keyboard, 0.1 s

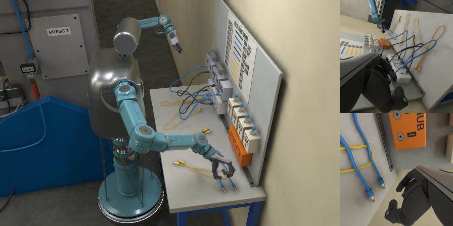R 228 1172 1011, 12 80 -59, 98 0 21, 12, tips 17 28 107, 17 66 107, 6 43 74. L 48 978 1932, 49 87 7, -14 0 99, 12, tips 17 -28 106, 17 -66 108, 7 -44 74. Base. Camera 1245, -1 61 79, 100 2 0

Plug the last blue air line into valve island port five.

R> f11
